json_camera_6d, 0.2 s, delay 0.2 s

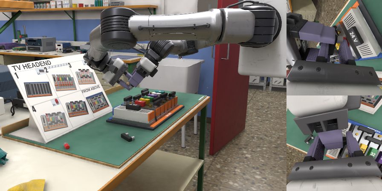R -38 -59 1129, -63 75 17, -4 -25 97, 54. L -50 -47 1130, 77 61 18, -64 75 17, 25. Base. Camera 417, -1 -97 -25
{"right": {"position": [-0.038, -0.059, 1.129], "rotation": [-0.772, -0.608, -0.186, -0.037, -0.249, 0.968], "gripper": 0.054}, "left": {"position": [-0.050, -0.047, 1.130], "rotation": [0.038, 0.246, -0.969, -0.635, 0.754, 0.166], "gripper": 0.025}, "base": [0.000, 0.000, 0.000]}

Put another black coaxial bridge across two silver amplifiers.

{"right": {"position": [-0.038, -0.059, 1.129], "rotation": [-0.772, -0.608, -0.186, -0.038, -0.249, 0.968], "gripper": 0.044}, "left": {"position": [-0.050, -0.047, 1.130], "rotation": [0.039, 0.246, -0.969, -0.635, 0.754, 0.166], "gripper": 0.068}, "base": [0.000, 0.000, 0.000]}
